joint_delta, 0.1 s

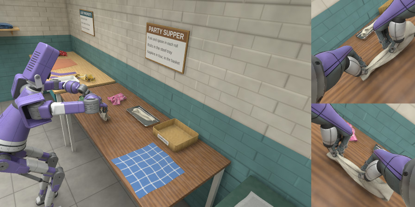R joints 127 30 -110 109 43 -61 92, 564 -18 47, 8 10 -99, 99 11 9, 0, tips 17 37 125, 21 52 126, 3 47 125, -12 48 121. L joints 98 46 -73 109 47 -61 50, 574 94 46, 5 -11 -99, -95 30 -8, 0, tips 16 -39 125, 22 -53 126, 4 -50 125, -12 -47 122. Torso joints 343. Base. Camera -12 -1414 937, 57 68 -46, 79 -61 7

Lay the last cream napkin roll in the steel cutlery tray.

R508504506507505493497500t500516494i499490496m501498499r500498499 L506502505506504493500500t501482494i499513495m500503499r500499500 B500500500
